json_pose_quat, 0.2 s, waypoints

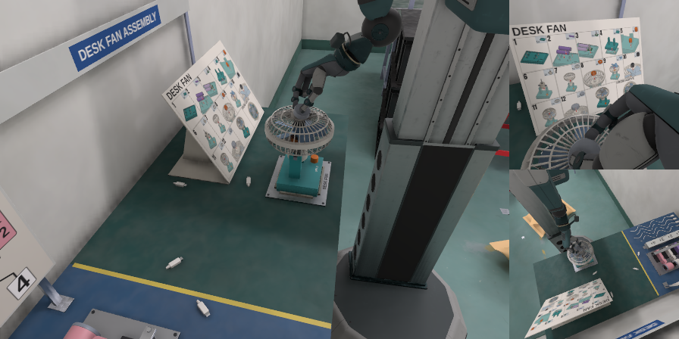R 20 -376 232, 43 -34 -84, -78 -61 -14, 10, tips 21 29 123, 18 62 124, 6 45 63. Base. Camera 728 -350 608, -76 -16 -63, -17 98 -4
{"arm": {"position": [0.020, -0.376, 0.232], "rotation": [0.059, 0.853, -0.438, 0.279], "gripper": 0.010, "thumb": [0.021, 0.029, 0.123], "index": [0.018, 0.062, 0.124], "middle": [0.006, 0.045, 0.063]}, "base": [0.000, 0.000, 0.000]}

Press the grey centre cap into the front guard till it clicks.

{"arm": {"position": [0.019, -0.375, 0.220], "rotation": [0.057, 0.854, -0.438, 0.275], "gripper": 0.000, "thumb": [0.016, 0.034, 0.122], "index": [0.017, 0.058, 0.123], "middle": [0.006, 0.044, 0.066]}}
